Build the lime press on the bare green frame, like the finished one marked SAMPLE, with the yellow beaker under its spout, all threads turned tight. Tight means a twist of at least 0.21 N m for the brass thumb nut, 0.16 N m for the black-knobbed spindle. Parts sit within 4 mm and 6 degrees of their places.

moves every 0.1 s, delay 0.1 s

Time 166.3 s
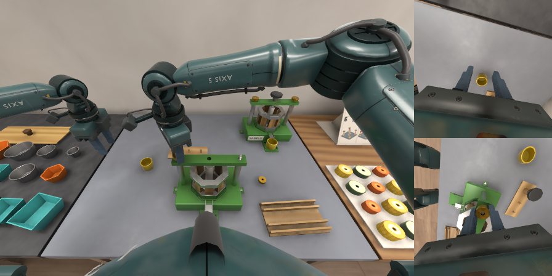C543 R477586317500600499459501591027e551519307 L410599341500600501501499600044e375535274 E500543

R499500501500559500500
R499500501500559500500
R499500501500559500500
R499500501501559499500
R499500501500559499500
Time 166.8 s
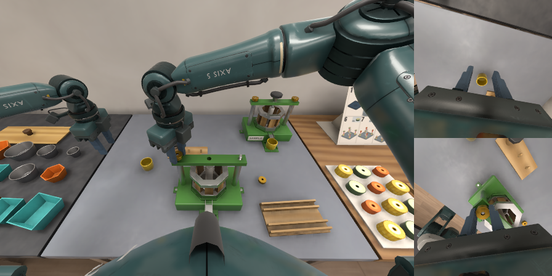C543 R477586317499600499562501579027e549512304 L410599341500600501501499600044e375535274 E500543

R499500501500558500500e493484492
R500500502501559500500
R500500502501559499500
R500500502501558499500
R500500502500558499500
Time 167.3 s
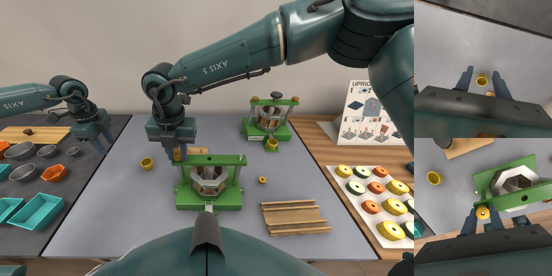C543 R477586317499600499598500481027e546505300 L410599341500600501501499600044e375535274 E500543

R500500502500559499500
R500500502500559499500e486483485
R501500501500559499500
R501500501500557499500
R501500501500539499500
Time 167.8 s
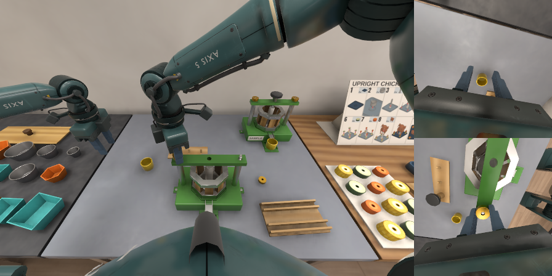C543 R477586317499600499530500405027e540496293 L410599341500600501501499600044e375535274 E500543

R501500501500516499500
hold
hold
R501500501500500499512
hold
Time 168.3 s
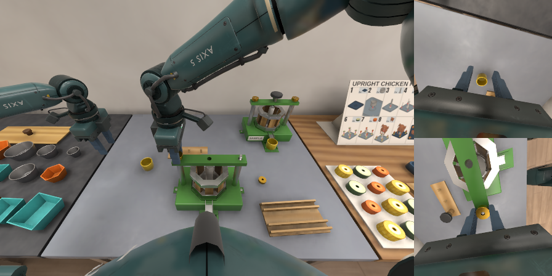C543 R477586317499600499495499400027e537494291 L410599341500600501501499600044e375535274 E500543

hold
hold
R500500499500491500500
R500500500500468500500
R500500500500450500500
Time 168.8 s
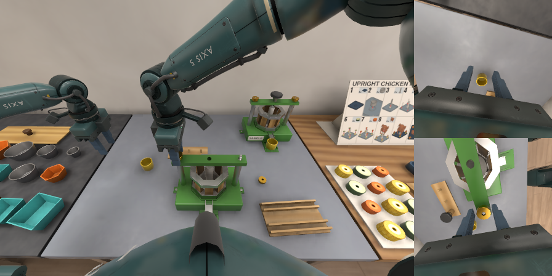C543 R477586317500600500500500400039e537494291 L410599341500600501501499600044e375535274 E500543

R500500500500443500500
R500500500500442500500
R500500500500442500500
R500501500499441500500
R500501500499441500500
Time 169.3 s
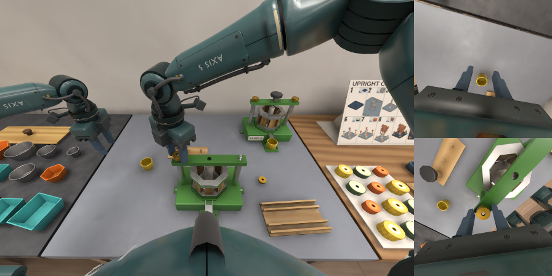C543 R477586317500600500585500447039e544501298 L410599341500600501501499600044e375535274 E500543

R500500500500442500500
R500500500500442501500
R500500500500441501500
R500500500500441500500
R500501500500442500500e503511505
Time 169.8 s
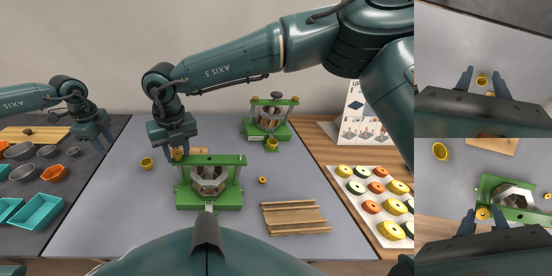C543 R477586317499600499586501551039e549510303 L410599341500600501501499600044e375535274 E500543

R500501500500442500500
R500500500500442500500
R500500500500441500500
R500500500500441500500
R500500500500441500500
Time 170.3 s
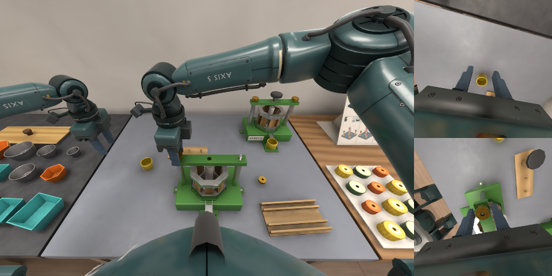C543 R477586317500600499495501600039e550517306 L410599341500600501501499600044e375535274 E500543

R500500500499442500500
R499500500499442500500e501507502
R500500500500441500500
R500500499500441500500
R500500500500442500500
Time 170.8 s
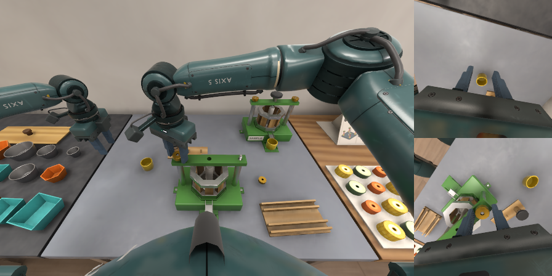C543 R477586317500600499409500542039e551522307 L410599341500600501501499600044e375535274 E500543

R500500501500441500500
R500500500500442500500
R500501500500441500500
R500500500500451500461
R500500500500473500500
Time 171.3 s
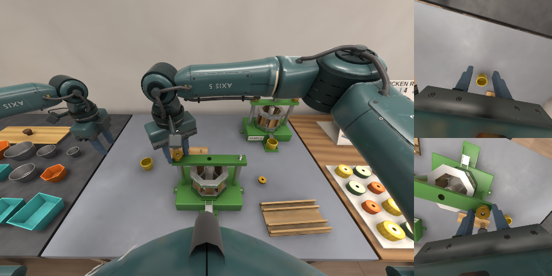C543 R477586317500600500420500440039e552528309 L410599341500600501501499600044e375535274 E500543

R500500500500491500500
hold
R500500500500509500500
R500500500500532500500e498494499
R500500500500551500500
